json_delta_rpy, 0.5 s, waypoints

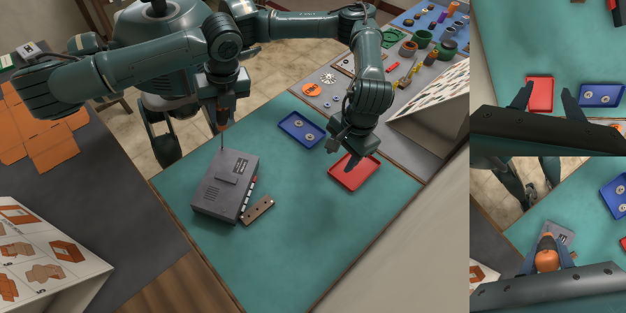R 335 41 216, -10 -6 -99, 12 99 -7, 32. L 508 286 111, 0 0 -100, -100 -8 0, 55. Base. Camera 756 -77 676, -53 18 -83, 39 92 -5

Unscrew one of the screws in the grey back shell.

{"right": {"position": {"x": -14.3, "y": -8.2, "z": 13.2}, "rotation": {"roll": 3.2, "pitch": -5.3, "yaw": -0.1}, "grip": 0.00}, "left": {"position": {"x": 0.0, "y": 0.0, "z": 0.1}}, "base": {"forward": -0.2, "left": 0.0, "turn_left": 0.0}}
